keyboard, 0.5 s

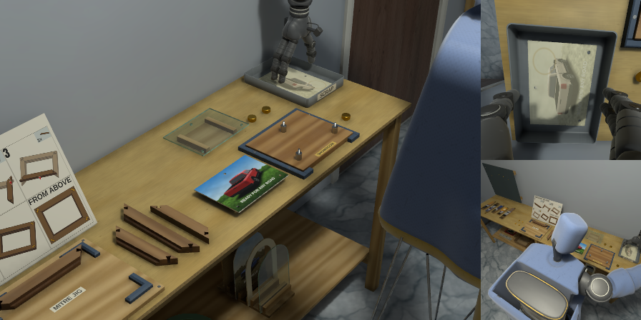R 179 1186 2280, -2 100 -1, -65 -3 -76, 152, tips 0 -88 177, 15 87 179, -15 86 178. Base. Camera 1253, 0 56 83, 100 0 0

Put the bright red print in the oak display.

> a2 r20 s4 i1 q4 thumb 0 -5 0 index 0 5 -1 middle 0 4 0
